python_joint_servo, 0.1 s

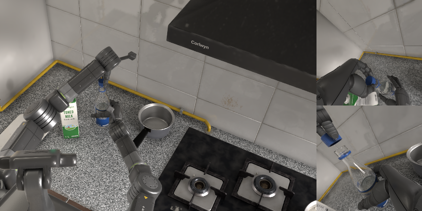R joints 70 -12 -77 38 -142 14 -78, 656 244 95, 13 90 -41, 99 -14 0, 91, tips 15 -5 125, 21 100 126, 4 101 125, -12 102 122, -28 102 103. L joints 90 13 -50 52 22 -109 67, 660 234 262, 1 0 -100, -61 -79 0, 22, tips 15 -28 124, 23 -63 125, 6 -67 125, -10 -43 55, -22 -42 50. Torso joints 316. Camera -335 -406 1330, 66 26 -71, 44 -89 8
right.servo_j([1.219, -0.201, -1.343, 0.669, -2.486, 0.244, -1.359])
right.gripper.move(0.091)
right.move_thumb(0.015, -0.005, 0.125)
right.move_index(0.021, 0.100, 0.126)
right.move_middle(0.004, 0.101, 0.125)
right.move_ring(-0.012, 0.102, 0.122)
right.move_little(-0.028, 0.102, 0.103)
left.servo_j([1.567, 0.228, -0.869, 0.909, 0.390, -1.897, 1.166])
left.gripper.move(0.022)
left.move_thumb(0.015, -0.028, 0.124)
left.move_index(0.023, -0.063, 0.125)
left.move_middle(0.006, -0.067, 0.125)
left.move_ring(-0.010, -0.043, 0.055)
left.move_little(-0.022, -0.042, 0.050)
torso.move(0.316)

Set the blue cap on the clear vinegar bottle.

right.servo_j([1.219, -0.201, -1.343, 0.669, -2.487, 0.245, -1.358])
right.gripper.move(0.084)
right.move_thumb(0.015, -0.002, 0.125)
right.move_index(0.021, 0.096, 0.125)
right.move_middle(0.004, 0.096, 0.125)
right.move_ring(-0.012, 0.097, 0.122)
right.move_little(-0.028, 0.101, 0.104)
left.gripper.move(0.007)
left.move_thumb(0.016, -0.049, 0.117)
left.move_index(0.022, -0.053, 0.122)
left.move_middle(0.006, -0.056, 0.121)
left.move_ring(-0.010, -0.043, 0.056)
left.move_little(-0.021, -0.041, 0.051)
